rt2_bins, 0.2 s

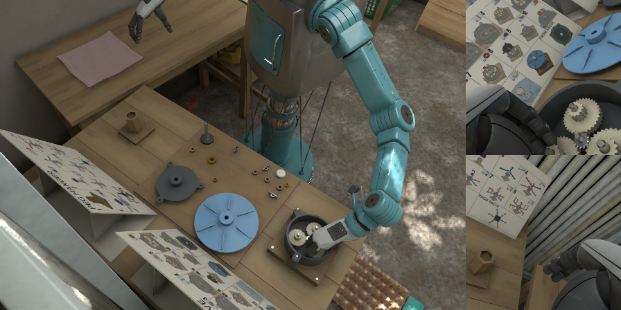R 476 -158 311, 0 0 -100, 100 0 0, 96, tips 15 -12 123, 21 106 124, 4 106 125. L 342 646 83, 7 -5 -100, -99 10 -7, 15, tips 16 -29 125, 21 -61 126, 4 -58 126. Camera 709 821 973, -28 -51 -81, -88 48 1

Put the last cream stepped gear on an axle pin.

0 128 128 128 128 128 128 0 128 128 128 128 128 128 128 128 128 128 128 135 128 128 128 181 128 133 128 128 121 128 128 121 128
